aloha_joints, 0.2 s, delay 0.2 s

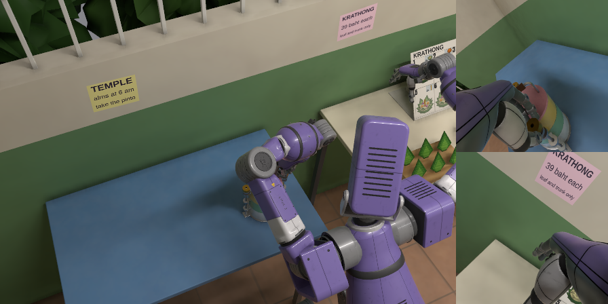R joints 13 114 35 80 108 -67 4, 544 -466 295, 0 0 -100, 100 0 0, 96, tips 15 -12 123, 21 106 124, 4 106 125, -13 107 122. L joints 157 13 -108 104 108 -110 162, 453 65 189, 0 0 -100, -15 -99 0, 18, tips 15 -31 124, 24 -64 125, 6 -64 125, -10 -43 56. Torso joints 302. Base. Camera -338 601 1502, 57 -23 -79, -40 -92 -2
[2.741, 0.232, -1.893, 1.808, 1.889, -1.916, 2.821, 0.18, 0.015, -0.031, 0.124, 0.024, -0.064, 0.125, 0.006, -0.064, 0.125, -0.010, -0.043, 0.056, 0.224, 1.984, 0.603, 1.393, 1.882, -1.171, 0.068, 1.00, 0.015, -0.012, 0.123, 0.021, 0.106, 0.124, 0.004, 0.106, 0.125, -0.013, 0.107, 0.122, 0.302, 0.000, 0.000, 0.000]

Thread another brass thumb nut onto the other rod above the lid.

[2.736, 0.245, -1.889, 1.856, 1.839, -1.892, 2.776, 0.04, 0.016, -0.044, 0.120, 0.022, -0.056, 0.122, 0.007, -0.058, 0.122, -0.010, -0.043, 0.056, 0.222, 1.985, 0.603, 1.392, 1.883, -1.171, 0.067, 1.00, 0.015, -0.012, 0.123, 0.021, 0.106, 0.124, 0.004, 0.106, 0.125, -0.013, 0.107, 0.122, 0.302, 0.000, 0.000, 0.000]
